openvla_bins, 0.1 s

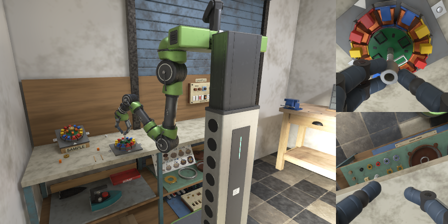R 538 74 1477, 0 97 23, -96 7 -26, 66, tips 0 -21 146, 12 104 128, -12 21 147. L -292 131 1195, 4 92 38, -98 -4 18, 10, tips 0 14 145, 12 -14 147, -12 -13 146. Base. Camera 519, -1 -97 -23

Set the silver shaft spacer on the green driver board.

128 128 128 128 128 128 133 128 128 128 128 128 128 128 128 128 129 130 129 118 129 125 0 128 128 128 128 128 128 128 128 128 128 128 128
